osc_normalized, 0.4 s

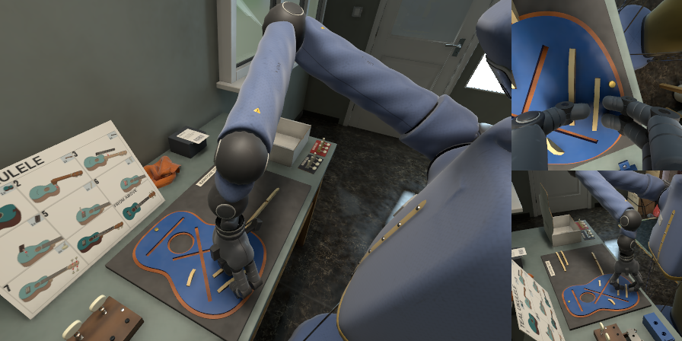R 396 254 29, -8 1 -100, -98 18 8, 17, tips 0 -21 158, 15 18 161, -15 18 161. Base. Camera 171 483 625, 49 -62 -62, -76 -65 6

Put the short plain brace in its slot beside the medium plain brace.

[-0.003, -0.003, 0.069, 0.000, 0.000, 0.000, 0.70, 0.000, 0.000, 0.000, 0.000, -0.004, -0.006, 0.000, 0.000, 0.000, 0.000, 0.000, 0.000]
